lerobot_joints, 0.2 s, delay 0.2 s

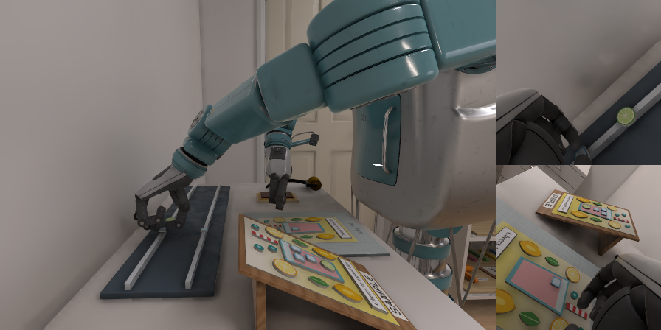R joints 77 21 -93 113 53 -53 23, 371 62 38, 0 0 -100, 26 96 0, 11, tips 18 28 107, 18 66 108, 7 43 74. L joints 85 31 -97 87 41 -59 73, 610 140 20, 0 0 -100, -100 1 0, 2, tips 18 -33 106, 19 -58 108, 6 -44 70. Torso joints 265. Base. Camera 461 623 234, -3 -98 -17, -100 3 -1
{"right_j1.pos": 77.2, "right_j2.pos": 21.1, "right_j3.pos": -93.1, "right_j4.pos": 113.5, "right_j5.pos": 52.8, "right_j6.pos": -53.3, "right_j7.pos": 23.5, "right_grip.pos": 12, "right_thumb_x.pos": 17.8, "right_thumb_y.pos": 28.5, "right_thumb_z.pos": 106.6, "right_index_x.pos": 17.9, "right_index_y.pos": 66.0, "right_index_z.pos": 107.9, "right_middle_x.pos": 6.5, "right_middle_y.pos": 43.5, "right_middle_z.pos": 73.9, "left_j1.pos": 85.0, "left_j2.pos": 30.6, "left_j3.pos": -97.3, "left_j4.pos": 87.1, "left_j5.pos": 41.3, "left_j6.pos": -59.4, "left_j7.pos": 73.3, "left_grip.pos": 2, "left_thumb_x.pos": 17.9, "left_thumb_y.pos": -33.4, "left_thumb_z.pos": 106.2, "left_index_x.pos": 18.7, "left_index_y.pos": -58.1, "left_index_z.pos": 107.9, "left_middle_x.pos": 6.4, "left_middle_y.pos": -43.5, "left_middle_z.pos": 70.4, "t1.pos": 265.4, "forward.pos": 0.0, "left.pos": 0.0, "turn_left.pos": 0.0}

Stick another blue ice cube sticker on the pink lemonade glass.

{"right_j1.pos": 75.6, "right_j2.pos": 31.3, "right_j3.pos": -90.5, "right_j4.pos": 117.5, "right_j5.pos": 45.5, "right_j6.pos": -56.3, "right_j7.pos": 35.9, "right_grip.pos": 12, "right_thumb_x.pos": 17.7, "right_thumb_y.pos": 28.7, "right_thumb_z.pos": 106.6, "right_index_x.pos": 18.0, "right_index_y.pos": 65.4, "right_index_z.pos": 108.1, "right_middle_x.pos": 6.6, "right_middle_y.pos": 43.5, "right_middle_z.pos": 73.8, "left_j1.pos": 86.5, "left_j2.pos": 34.6, "left_j3.pos": -98.2, "left_j4.pos": 100.9, "left_j5.pos": 38.7, "left_j6.pos": -66.7, "left_j7.pos": 80.4, "left_grip.pos": 0, "left_thumb_x.pos": 18.1, "left_thumb_y.pos": -38.7, "left_thumb_z.pos": 103.8, "left_index_x.pos": 19.6, "left_index_y.pos": -52.1, "left_index_z.pos": 104.9, "left_middle_x.pos": 6.4, "left_middle_y.pos": -43.6, "left_middle_z.pos": 65.9, "t1.pos": 265.3, "forward.pos": -0.1, "left.pos": 0.1, "turn_left.pos": 0.0}
